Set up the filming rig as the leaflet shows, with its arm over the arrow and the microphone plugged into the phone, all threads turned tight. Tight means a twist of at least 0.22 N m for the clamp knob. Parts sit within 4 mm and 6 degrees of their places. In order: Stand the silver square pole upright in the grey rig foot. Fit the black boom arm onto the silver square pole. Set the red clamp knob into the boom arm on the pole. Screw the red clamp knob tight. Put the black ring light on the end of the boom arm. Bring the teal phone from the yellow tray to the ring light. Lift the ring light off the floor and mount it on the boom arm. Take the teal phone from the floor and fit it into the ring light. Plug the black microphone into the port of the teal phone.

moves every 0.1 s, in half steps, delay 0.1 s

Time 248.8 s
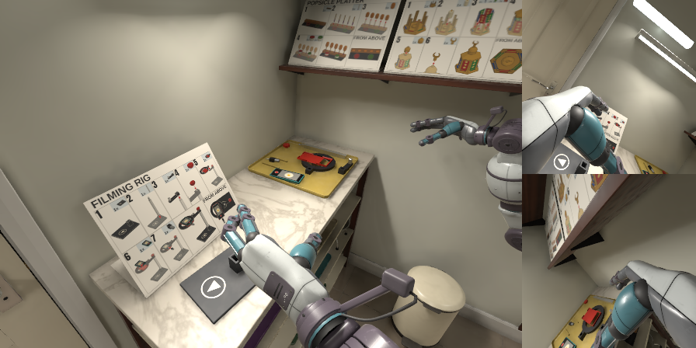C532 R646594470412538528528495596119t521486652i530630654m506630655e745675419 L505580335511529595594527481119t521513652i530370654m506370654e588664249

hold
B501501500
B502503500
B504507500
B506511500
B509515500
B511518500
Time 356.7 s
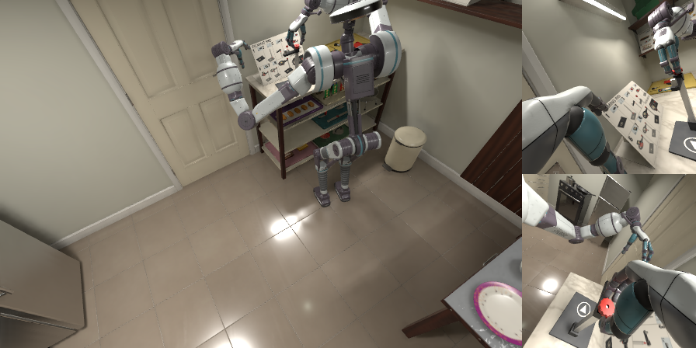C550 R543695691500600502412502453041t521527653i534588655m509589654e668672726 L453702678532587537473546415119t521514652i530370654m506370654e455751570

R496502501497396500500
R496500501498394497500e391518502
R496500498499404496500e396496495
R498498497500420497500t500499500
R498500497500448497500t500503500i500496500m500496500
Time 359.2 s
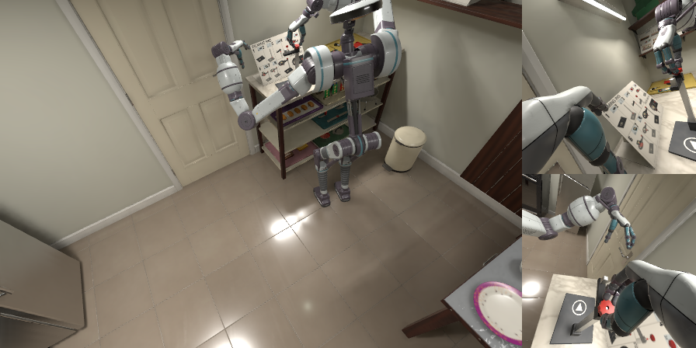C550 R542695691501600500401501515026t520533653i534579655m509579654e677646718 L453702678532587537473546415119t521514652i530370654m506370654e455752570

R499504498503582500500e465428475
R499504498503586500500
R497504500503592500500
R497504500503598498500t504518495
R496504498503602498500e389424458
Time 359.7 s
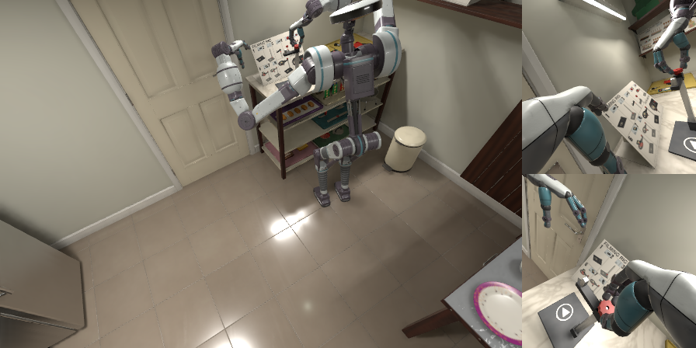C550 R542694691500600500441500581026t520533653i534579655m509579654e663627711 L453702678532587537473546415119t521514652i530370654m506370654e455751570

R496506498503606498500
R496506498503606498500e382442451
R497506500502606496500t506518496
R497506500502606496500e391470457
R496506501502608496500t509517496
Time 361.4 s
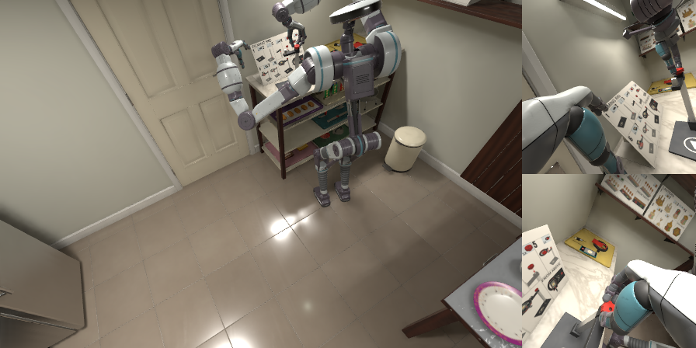C550 R542694691500600501593499537024t523535653i533575653m510583656e622613694 L453702678532587537473546415119t521514652i530370654m506370654e455752570

Rt500499500
Ri500501500m500501500
Rt500499500i500501500
Rt500497500i500503500m500504500
Rt499492500i500512500m500507499
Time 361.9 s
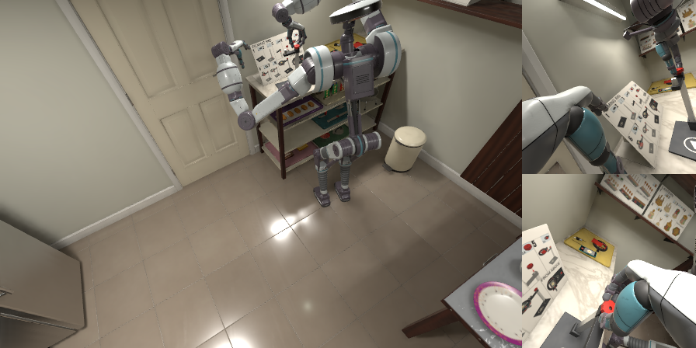C550 R542695691501600501593499537029t523533652i534578654m510586656e621613694 L453702678532587537473546415119t521514652i530370654m506370654e455752570

Rt498491500i499514500m499505499
Rt499495500i499512500
Rt499499501i500503501m499500500
Rm500499500
R500496500
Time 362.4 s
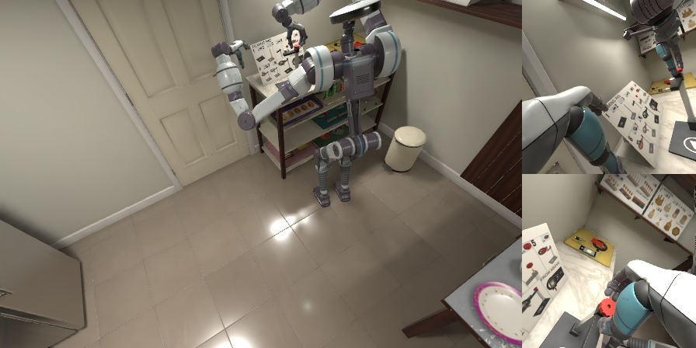C550 R542695690501600501593499537045t522526653i533591654m509591655e621613694 L453702678532587537473546415119t521514652i530370654m506370654e455752570

R500488500
R504478502t500503500i500498500m500497500e509502506
R515472511t500501500i500499500m500499500e523508515
R531476527t500506499i500497500m500497499e539494509
R553488543t499502500i500498500m500498500e553460485
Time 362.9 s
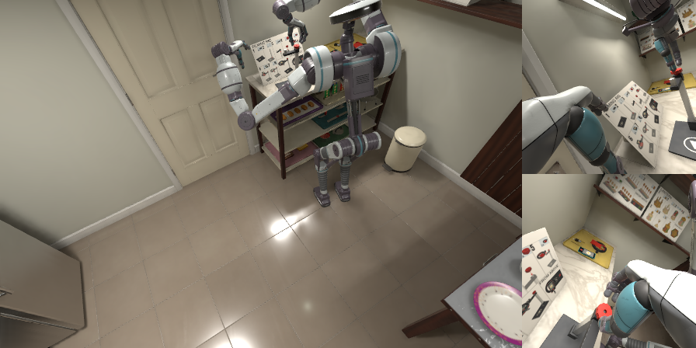C550 R545690693501600501593499537040t522528653i533589655m509588654e626613695 L453702678532587537473546415119t521514652i530370654m506370654e455752570

R568500555t500503500m500498500e566456483
R582514560t500508498i500496499m500496499e577484504
R586526566t500501500i500498500m500499500e583508524
R588532572500502500500t500499500i500499500e584516529
R588532572
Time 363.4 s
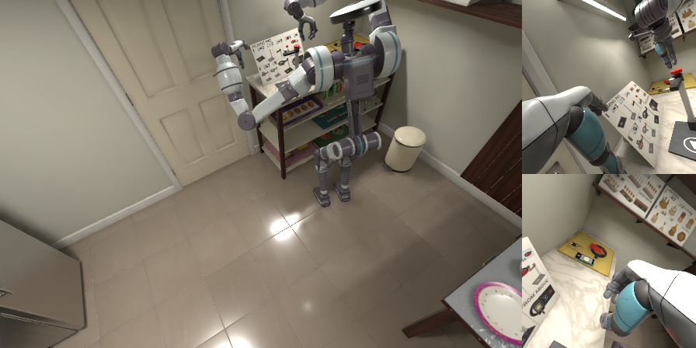C550 R565694710500600501593500536033t522532653i533585654m509585654e646609698 L453702678532587537473546415119t521514652i530370654m506370654e455752570

R587534568502504499500
R585534565502508499500t500499500
R585534565502514499500
R586536566502520499500e565522513
R586536569502524499500e561522510
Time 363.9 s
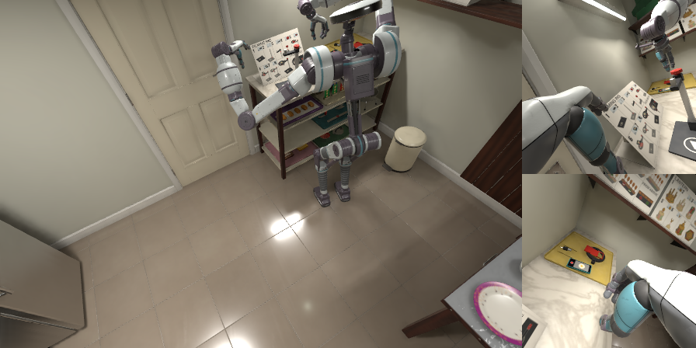C550 R588703728500600501596499527035t521531653i533585654m509585654e666616703 L453702677532587537473546415119t521514652i530370654m506370654e455752570

R586536569502526499500e560526512
R585536567502526499500e557530511
R585538567502526499500e554532511
R585538565500526500500e551534510
R585538567502526499500e549530507
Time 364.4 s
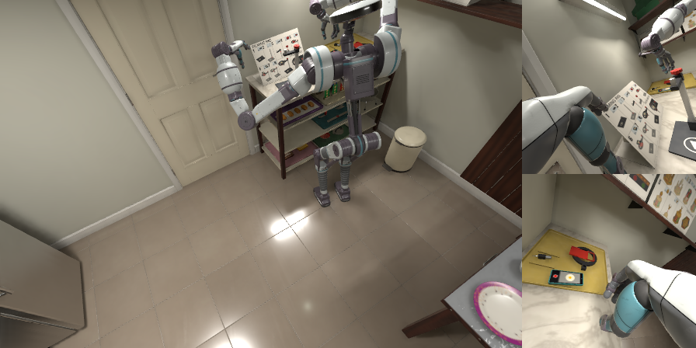C550 R611713746500600500600500503035t521531653i533585654m509585654e682625707 L453702678532587537473546415119t521514652i530370654m506370654e455752570

R585540567502526499500e545532508
R585540567502528499500e542534507
R584540566503528500500e539534507
R584542566502528499500e543550512
R585540567502528499500e539554514
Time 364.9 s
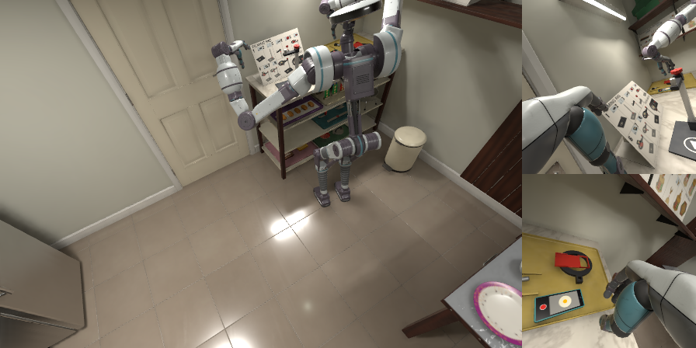C550 R633723764500600501598500478035t521531653i533585654m509585654e693635709 L453702678532587537473546415119t521514652i530370654m506370654e455752570

R586544566502530499500e531544510
R584542566503532500500e521538509
R582544564502534499500e514542512
R578542562502536499500e508544514
R574542560502536499500e502544516
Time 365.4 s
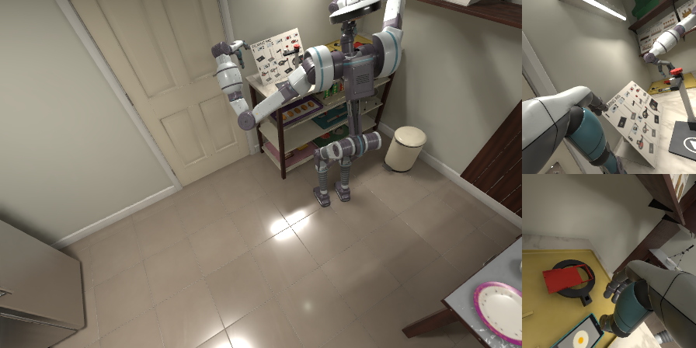C550 R656735781500600501586500450035t521531653i533585654m509585654e698647713 L453702678532587537473546415119t521514652i530370654m506370654e455752570

R569540556503538500500e496542518
R564538552503538500500
R557534545502538499500
R549532539500538500500
R544530535502534499500
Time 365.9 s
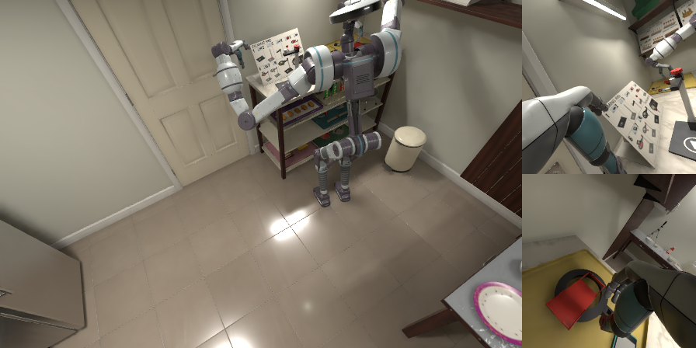C550 R672744794500600500564501423035t521531653i533585654m509585654e696660718 L453702678532587537473546415119t521514652i530370654m506370654e455752570

R538528529502528499500
R528520522503520500500
R518514514503512500500e489510505
Re493502505
hold
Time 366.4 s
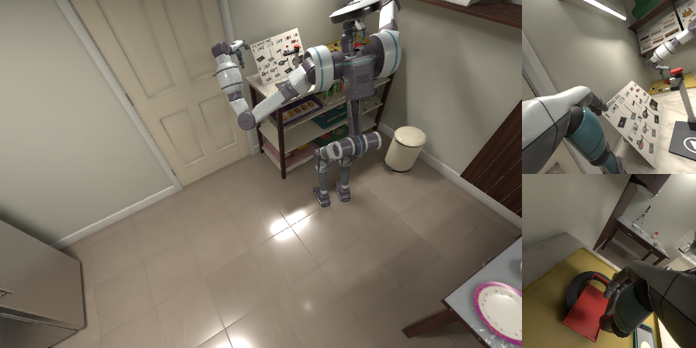C550 R678749800500600501550501413035t521531653i533585654m509585654e693666720 L453702678532587537473546415119t521514652i530370654m506370654e455752570

R500498500500500500500
hold
hold
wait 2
L498500501
L498500504 B498499500
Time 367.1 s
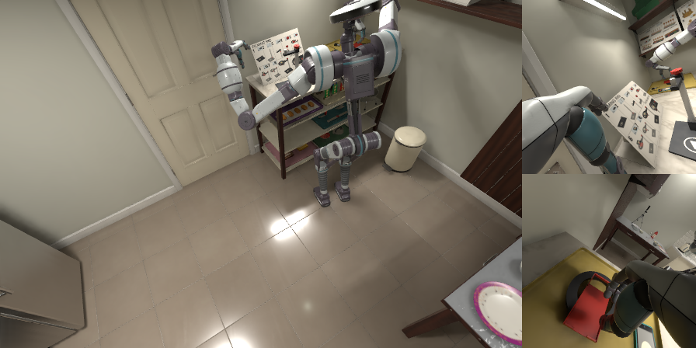C550 R678749800500600501550501413035t521531653i533585654m509585654e693666720 L453702678532587537473546415119t521514652i530370654m506370654e455751570

L496500508 B496499500
L495498511 B494498500
L494498512 B492498500
L490500514 B490497500
L488500518 B489496500
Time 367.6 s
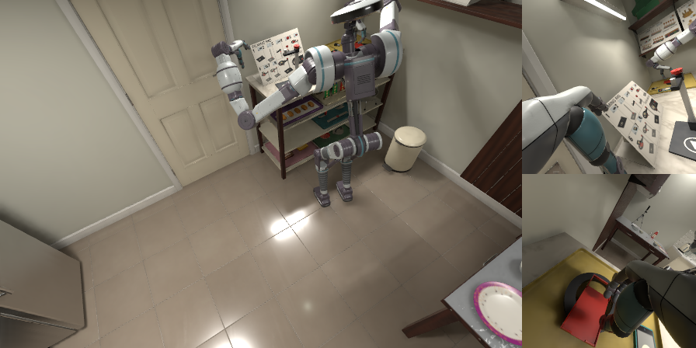C550 R680749797500600501550501413035t521531653i533585654m509585654e695666717 L453702678532587537473546415119t521514652i530370654m506370654e456750568

L486500522 B488496500
L486498525 B487496500
L484500526 B486495500
L484500526 B485495500
L485500528 B485495500
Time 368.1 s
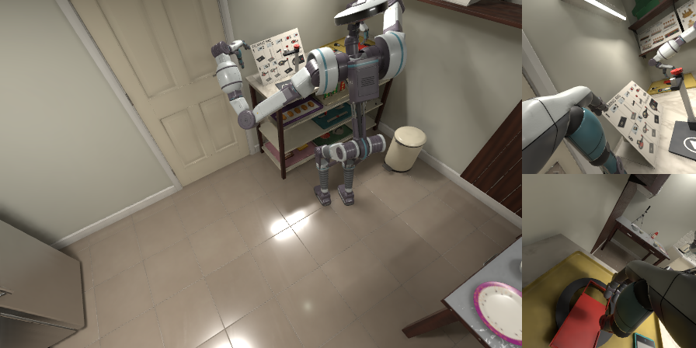C550 R684749791500600501550501413035t521531653i533585654m509585654e699666710 L452702678532587537473545415119t521514652i530370654m506370654e457746564

L485498528 B484495500
L484500529 B484495500
L484500529 B485495500
L482498527 B485495500
L484500526 B486495500
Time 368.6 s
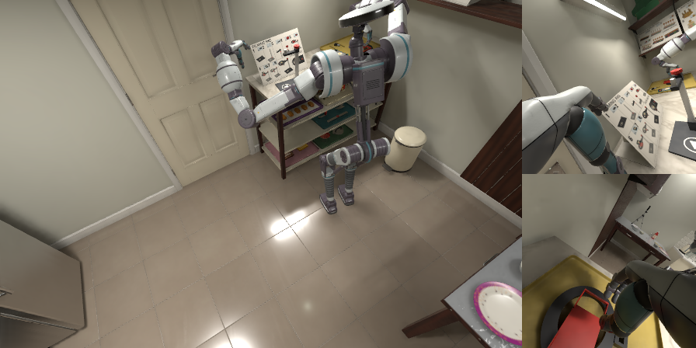C550 R688749783500600501550501413035t521531653i533585654m509585654e703666703 L453702678532587537473545415119t521514652i530370654m506370654e458741560

R500500500 L487500524 B487495500
L489500523 B488496500
L488500521 B489496500
L488500518 B490497500
L490500514 B492497500
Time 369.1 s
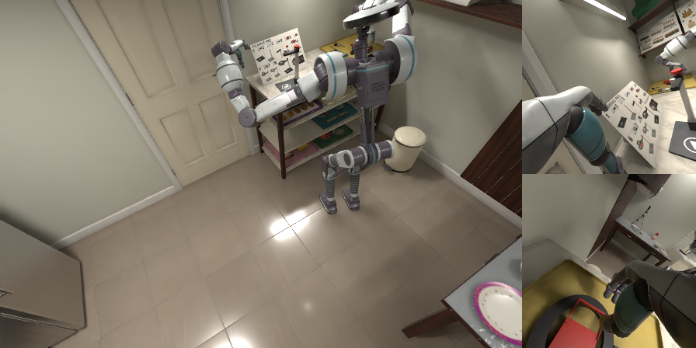C550 R692749777500600501550501413035t521531653i533585654m509585654e707666697 L453702678532587537473545415119t521514652i530370654m506370654e460737557

L494500512 B494498500
L496502508 B496499500
B497500500
hold
L498500501
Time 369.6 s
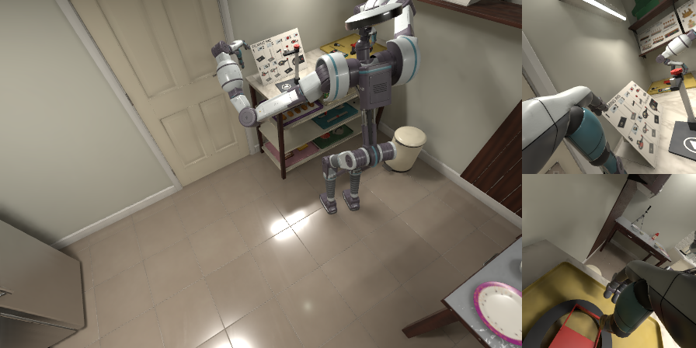C550 R693749775500600501550501413035t521531653i533585654m509585654e707666695 L453702677532587537473546415119t521514652i530370654m506370654e461736556

hold
hold
hold
hold
hold
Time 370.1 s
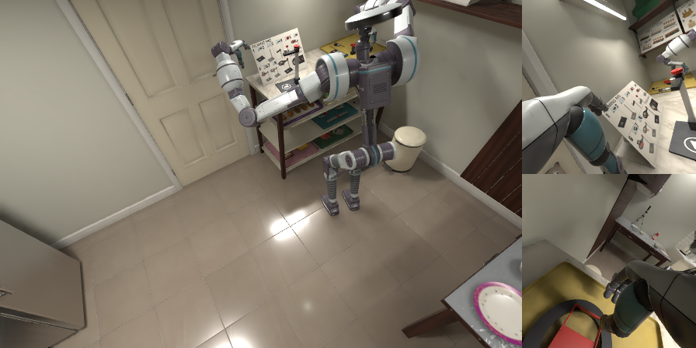C550 R693749775500600501550501413035t521531653i533585654m509585654e707666695 L453702678532587537473546415119t521514652i530370654m506370654e461736556

R507508503
R515518507
R523532511
R526540513
R523544511
R515538507
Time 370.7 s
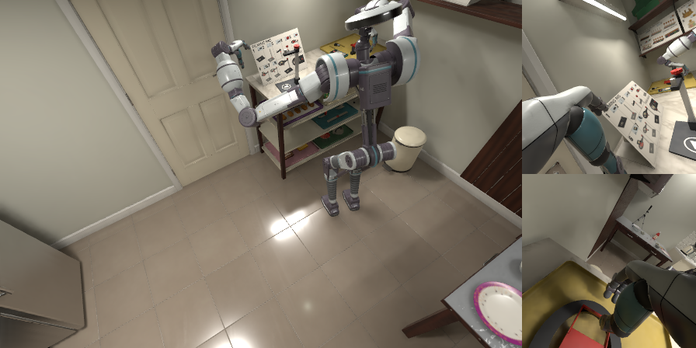C550 R698756777500600501550501413035t521531653i533585654m509585654e707673697 L453702678532587537473546415119t521514652i530370654m506370654e461736556

R507532503500502497500
R503528500
R500522500500500500500
R500514500
R500506500
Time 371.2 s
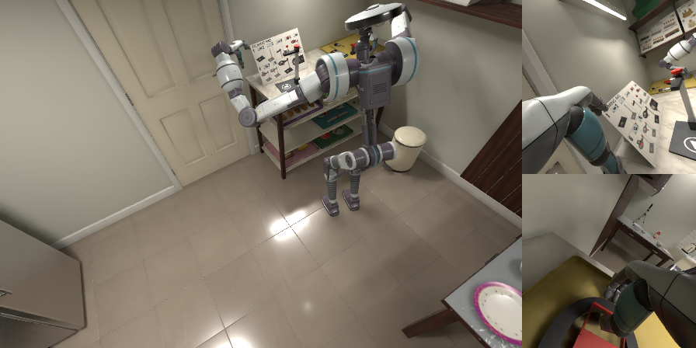C550 R699764778500600501550501413035t521531653i533585654m509585654e705677697 L452702678532587537473546415119t521514652i530370654m506370654e461736556

R500504500
Rt500501500i500499500m500499500
Rt500504500i500496500m500495500
hold
Rt500504500i500495500m500495500
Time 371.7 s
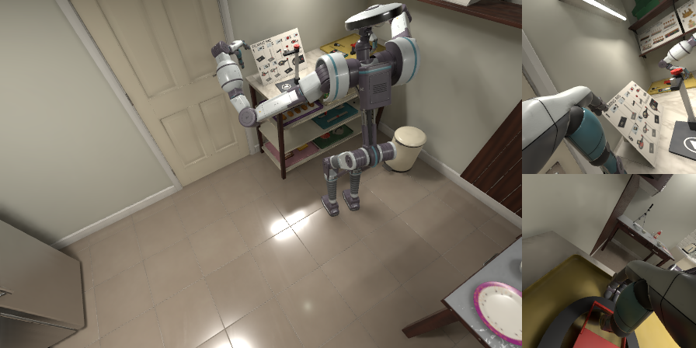C550 R699764778500600501550501413030t522533653i534584655m509582654e705677697 L452702677532587537473546415119t521514652i530370654m506370654e461736556

Rt500504500i500495500m500495500
Ri500494500m500495500
Rt500498500i500493499m500495500
Ri500492499m500501500
Ri500493500
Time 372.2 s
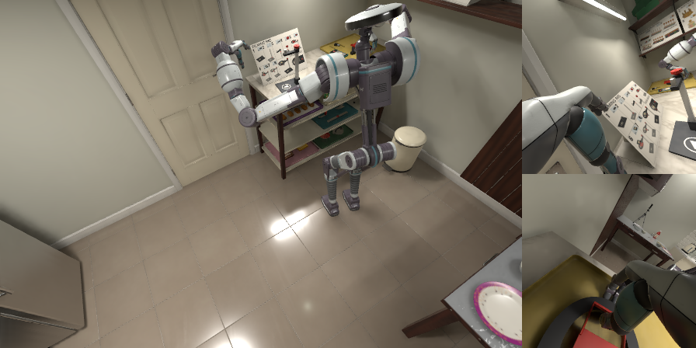C550 R699764778501600501550500413024t522534653i534578655m509577655e705677697 L452702677532587537473546415119t521514652i530370654m506370654e461736556

Ri500495500
Rt500506499i499498499m500495499
Rt502519495i498492496m499489496
Rt503530491i497487495m499485494
Rt503531489i498485494m499485493
